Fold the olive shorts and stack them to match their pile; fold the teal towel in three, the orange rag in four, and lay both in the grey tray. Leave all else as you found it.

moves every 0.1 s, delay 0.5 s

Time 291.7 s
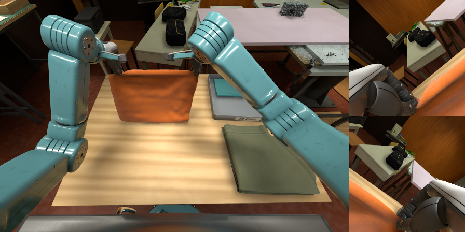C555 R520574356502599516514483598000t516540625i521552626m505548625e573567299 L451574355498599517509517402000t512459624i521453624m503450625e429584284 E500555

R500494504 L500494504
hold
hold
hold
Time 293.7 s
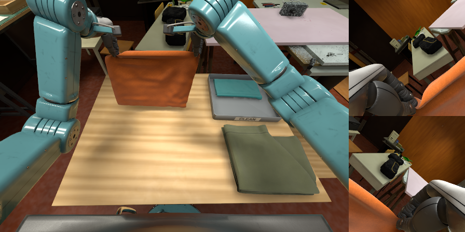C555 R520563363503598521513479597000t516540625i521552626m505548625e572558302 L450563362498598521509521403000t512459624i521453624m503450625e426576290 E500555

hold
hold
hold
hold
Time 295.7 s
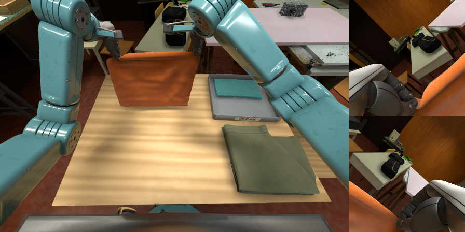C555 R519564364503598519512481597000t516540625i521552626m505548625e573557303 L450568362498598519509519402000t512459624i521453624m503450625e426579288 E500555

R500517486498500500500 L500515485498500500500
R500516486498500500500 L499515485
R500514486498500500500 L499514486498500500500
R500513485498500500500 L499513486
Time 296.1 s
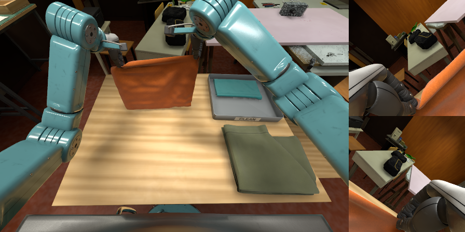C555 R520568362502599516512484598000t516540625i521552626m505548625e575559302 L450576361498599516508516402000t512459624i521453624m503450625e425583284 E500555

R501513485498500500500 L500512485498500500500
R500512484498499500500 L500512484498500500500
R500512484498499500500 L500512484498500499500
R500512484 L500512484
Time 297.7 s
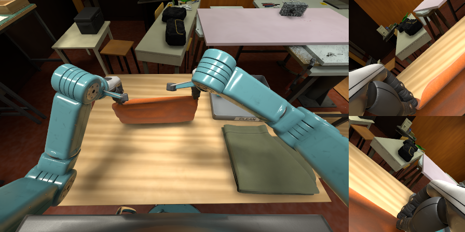C555 R520590335500600507511493599000t516540625i521552626m505548625e582575292 L451597334499600507508507401000t512459624i521453624m503450625e420599262 E500555

R501512484498500500500 L500512484498500500500
R500512484498499500500 L500512484
R500512485498499500500 L500512485498500500500
R500511486 L500511486
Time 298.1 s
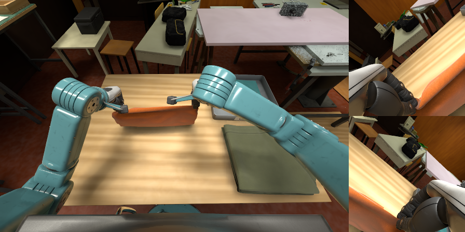C555 R520595329500600504510496599000t516540625i521552626m505548625e583579289 L451603328499600505508505400000t512459624i521453624m503449625e419602255 E500555

R500510488499500500500e503504496 L500510488
R500508490 L500508491499500500500
R500506493499500500500 L500505493
L500503496
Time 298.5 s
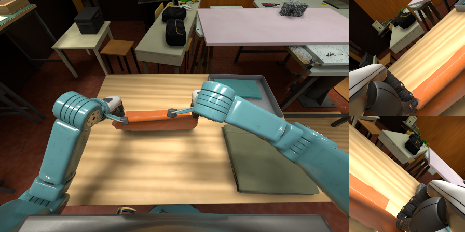C555 R520601322500600502509498600000t516540625i521552626m505548625e584583285 L451608321500600502508502400000t512459624i521453624m503449625e418604248 E500555

R500501499
hold
hold
hold
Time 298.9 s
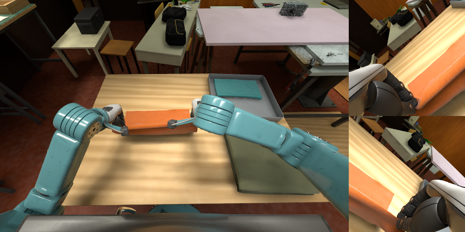C555 R520605316500600500509500600000t516540625i521552626m505548625e585584284 L451612316500600501508501400000t512459624i521453624m503449625e417604243 E500555

hold
R500501504 L499501503
R500502509500499500500 L499502506500499500500
R499503514 L499503508
R499505516 L498504510500498500500
R498506517500499500500 L498505511
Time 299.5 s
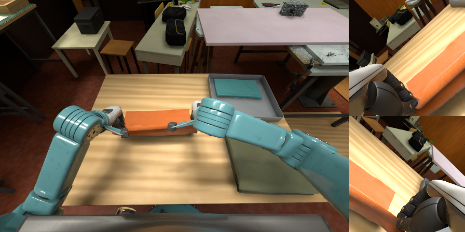C555 R520605316500600500509500600000t516540625i521552626m505548625e585584283 L451612315500600501508501400000t512459624i521453624m503449625e417604242 E500555

R498506517 L498506511500498500500e499498506
R499507517500499500500 L498506511
R499508516 L498506511500499500500
R500508516 L499507511
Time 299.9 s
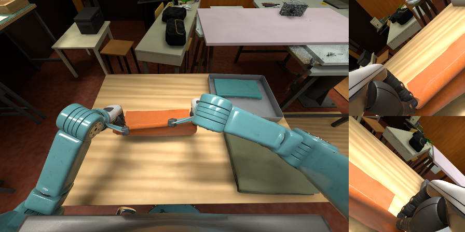C555 R520606321500600500509500600000t516540625i521552626m505548625e585584284 L451613319500600500510500401000t512459624i521453624m503449625e417604244 E500555

R500509516 L500509512500499500500
R499510516500499500500 L500509512
R499511515 L499509512
R500511514501499500500 L499509511
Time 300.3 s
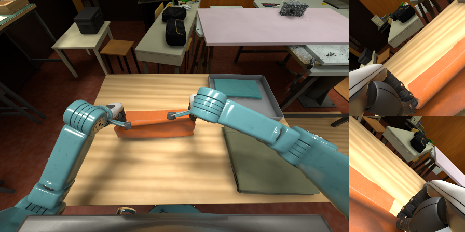C555 R519609328500600499507501600000t516540625i521552626m505548625e585583285 L450616323500600500512500401000t512459624i521453624m503449625e417604246 E500555

R500512514e500498501 L499510510500499500500
R500513513 L499510510
R499512513 L499510510
R499513513 L499509510501499500500
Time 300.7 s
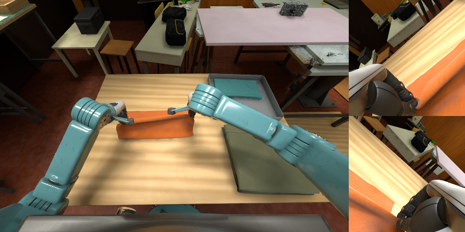C555 R519614335501600499507501600000t516540625i521552626m505548625e584583285 L450619328500600500513500401000t512459624i521453624m503449625e419604248 E500555

R500514513 L499509509
R500515512 L499510509
R499514511 L499511508500499501500
R499514510 L499511508
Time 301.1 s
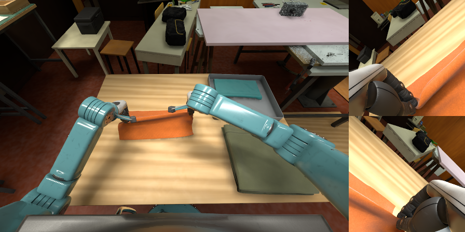C555 R518619341501600500506500600000t516540625i521552626m505548625e583583286 L449624333500600500514500401000t512459624i521453624m503449625e420604250 E500555

R500515509 L499510507
R500515508 L500509506
R499513507 L500508505
R500510505 L499507504
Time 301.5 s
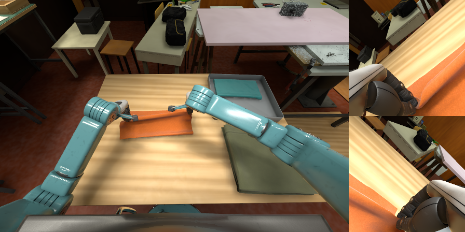C555 R518625346500600500506500600000t516540625i521552626m505548625e581584286 L449628337500600500515500401000t512459624i521453625m503449625e421604251 E500555

R500507503 L499505502
R500504502 L500502501
hold
hold
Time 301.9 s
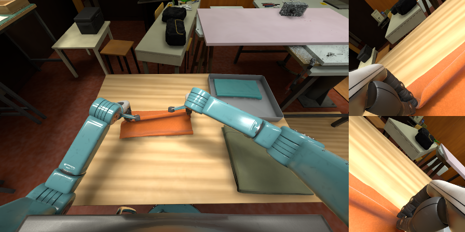C555 R518631350500600500506500600000t516540625i521552626m505548625e578585286 L449632339499600500516500401000t511459624i521453624m503449625e422604252 E500555

hold
hold
Rt503529486i498481491m500492495 Lt507471486i498515492m502509495
Rt501511495i499498498m499504499 Lt505490495i499500498m501497498
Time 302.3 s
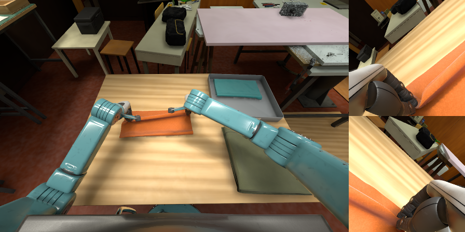C555 R517633350500600500506500600000t516540625i521552626m505548625e578585286 L449633340499600500516500401000t511459624i521453624m503449625e422604252 E500555

Rt500490499i500512499m499519501 Lt504511500i500484502m500484501
Rt500483500i500516500m500515500 Lt504518500i500481501m500487499
Rt499480501i500516499m501516500 Lt505521501i500480500m500485500
Rt499488501i500509500m500508500 Lt501512500i500489499m500493499
Rt500497500i500502500 Lt500503500i500496500m500497500
Rm500501500
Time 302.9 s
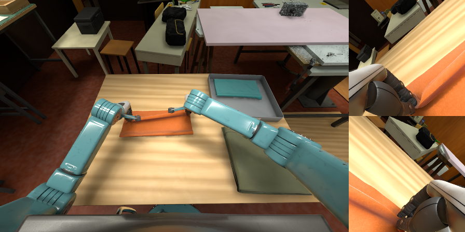C555 R517633350500600500506500600000t516541623i521556626m504554625e578585286 L449633340499600500516500401000t511459623i521448625m504444625e422604252 E500555

R500499500
L500499500
hold
hold
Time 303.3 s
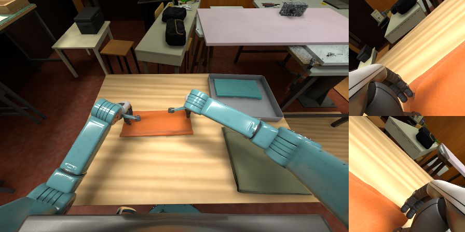C555 R518633350500600500506500600032t515523624i521570625m504569625e578585286 L448633340499600500516500401032t515477624i521430625m504430625e422604252 E500555

R500499500
L500499500
R500494499501499500500 L500494499501500500500
R500487498502499500500 L500487498502501500500
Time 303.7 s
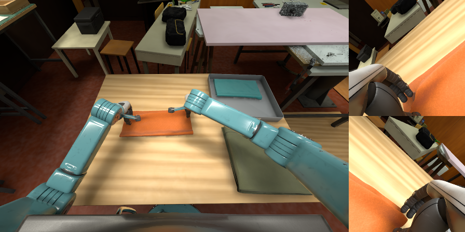C555 R518633350500600500506500600030t515524624i521569626m504569625e578585286 L448633340499600500516500401030t515476624i521431625m504431625e422604252 E500555

R499485493503498500500 L499485494503502500500
R498489487503497500500e510499498 L498489489503502500500
R498495478502497500500e512502494 L497494482503502500500
R498497470502497500500e512505490 L497496476502502500500
R497500466502497500500 L497499474502503500500
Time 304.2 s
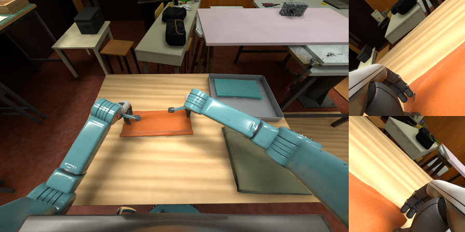C555 R518631350500600501505499600030t515524624i521569626m504569625e579585286 L448631340499600501515501401030t515476624i521431625m504431625e421604251 E500555

R498502468502497500500 L497502476
R498506472501497500500 L498505480501502501500
R498509476501497500500 L498508483501502501500
R498509481 L498509487501502500500
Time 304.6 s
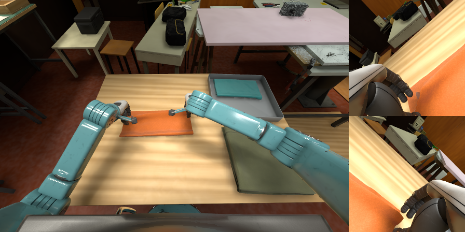C555 R517627343500600505502495600030t515524624i521569626m504569625e584585283 L448627334499600506512506401030t515476624i521431625m504431625e418604245 E500555

R499509486500499500500 L498508491501502500500
R500506492 L499505495
R500503497 L500503497
hold
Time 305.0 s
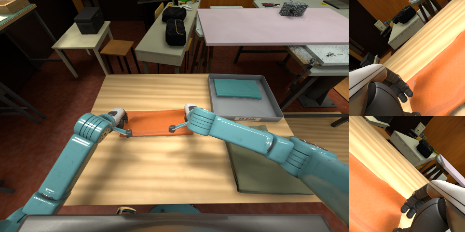C555 R516628331500600508497492600030t515524624i521569626m504569625e587589278 L447628325499600508509508401030t515476624i521431625m504431625e414604235 E500555

hold
hold
R500503500 L500503500
R500507500 L500507501
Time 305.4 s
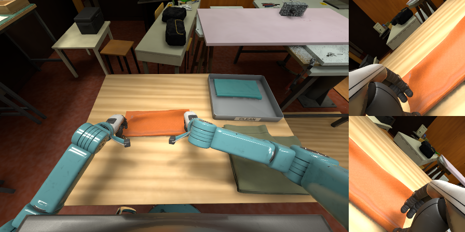C555 R516631326499600509496491600030t515524624i521569626m504569625e588591275 L446631321499600509507509401030t515476624i521431625m504431625e413604231 E500555

R500511500e500500500 L500511501
R500513501 L500513500
R500513501 L500513500
R500512501 L500512500
R500509501 L500509500
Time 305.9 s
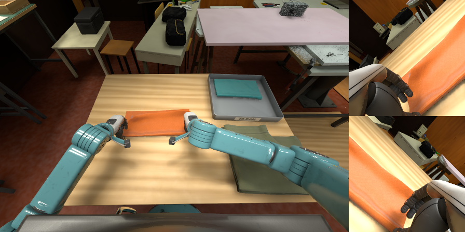C555 R516632326499600509496491600030t515524624i521569626m504569625e588591275 L446632321499600509507509401030t515476624i521431625m504431625e413604231 E500555

R500506500 L500506501
R500503500 L500504501
hold
hold
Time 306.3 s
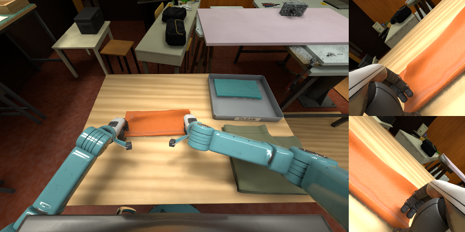C555 R516638326499600508496492600030t515524624i521569626m504569625e588592274 L446638321499600509507509401030t515476624i521431625m504431625e414604229 E500555

hold
hold
Rt500505500i500494500m500495500 Lt500496500i500505500m500505500
hold
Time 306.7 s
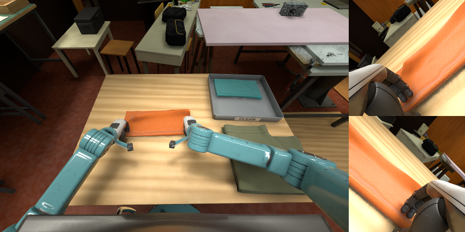C555 R516640326499600508496492600030t515524624i521569626m504569625e587592274 L446639322499600509507509401030t515476624i521431625m504431625e414605229 E500555

Ri500494500m500495500 Li500506500m500505500
Rt500504500i500494500m500495500 Lt500496500i500506500m500505500
Rt500504500i500494500m500495500 Lt500496500i500506500m500505500
Ri500494500m500495500 Lt500496500i500506500m500505500
Rt500504500i500494500m500495500 Lt500495500i500506500m500505500
Rt499504500i500494500m500495500 Lt500495500i500506500m500505500
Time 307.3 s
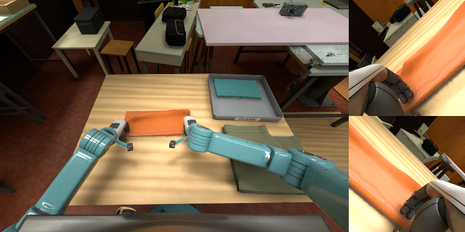C555 R516640326499600508496492600022t515528624i521564626m504565625e587592274 L446639322499600509507509401024t515474624i521435626m504435625e414605229 E500555

Rt499504500i500493499m500495500 Lt500495500i500506500m500505500
Rt500505500i500493499m500495500 Lt500495500i500507499m500505500
Rt500505500i500494499m500495500 Lt500495500i500507499m500505500
Rt500505500i500495499m500495500 Lt500494500m500505500
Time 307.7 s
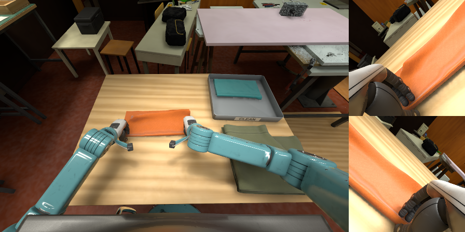C555 R516640326499600509496491600012t516532624i521558626m504559625e587592274 L446639322499600509507509401015t515471624i521442626m504441625e414605229 E500555

Rt500507500m500494500 Lt500494500i500504499m500505500
Rt500504499i499497499m500498499 Lt500496499i500502499m500501499
Rt502518494i498489496m500493497 Lt502483495i499511496m500506497
Rt503531487i497481491m501489494 Lt503471488i497520491m501510495
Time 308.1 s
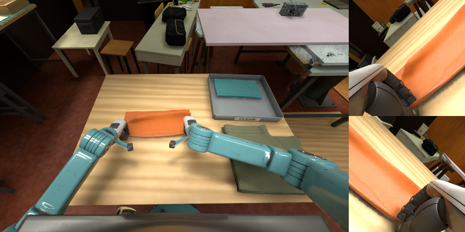C555 R516640326499600509496491600002t515536625i521551626m504554626e587592274 L446639322499600509507509401004t515466625i521449626m504447626e414605229 E500555

Rt505539481i497475487m501486493 Lt504463482i496525487m501513493
hold
hold
hold
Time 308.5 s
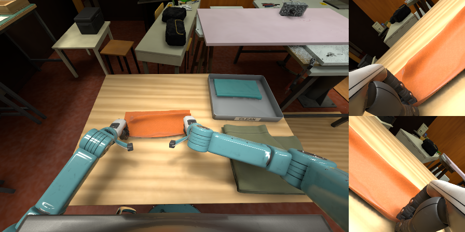C555 R516639326499600509496491600000t515536626i521550626m504552626e587592274 L446639322499600509507509401001t515465625i522450626m504449626e414605229 E500555

hold
hold
hold
hold
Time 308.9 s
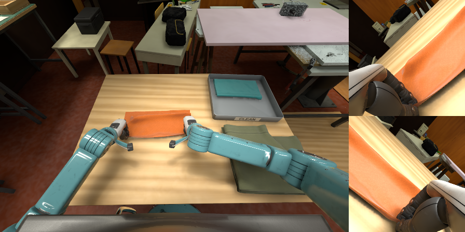C555 R516639326499600509496491600000t514537626i521549625m504550626e587592274 L446639322499600509507509401000t515465625i521451625m504450626e414605229 E500555

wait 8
R500496501 L499495501
R500489503 L499489503
R500481506 L499482506
R500477508 L500477508t505463482
R500476510501500500500 L500475509501500500500e496498516
R500475510502500499500 L500475510502500500500
R500476511502501499500e499490512 L500475511
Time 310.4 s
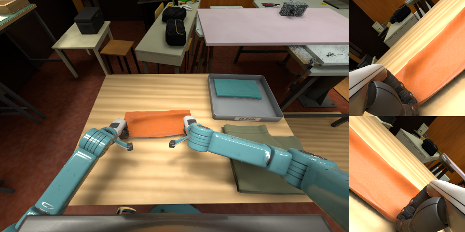C555 R516637327499600508496492600000t514537626i521549625m504550626e587592275 L446637322499600509507509401000t515465625i521452625m504451625e414604230 E500555

R500476512502501500500 L500476512502500500500
R500477512502500500500 L500477513502500500500
R500477512502500500500 L501478513502500500500
R502477513502501500500 L501477514502500500500
